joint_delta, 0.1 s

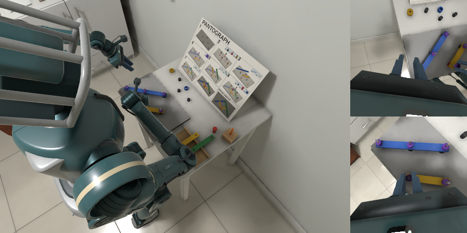R joints 44 -2 -84 108 -153 85 37, 284 179 65, 26 42 -87, 87 -50 1, 17. L joints 91 104 -111 132 -108 46 7, 348 366 115, 45 -20 -87, -41 -91 0, 27. Torso joints 370. Base. Camera 119 -406 928, 26 43 -87, 82 -57 -4

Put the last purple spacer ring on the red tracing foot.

R497502496496496492499496 B500500500
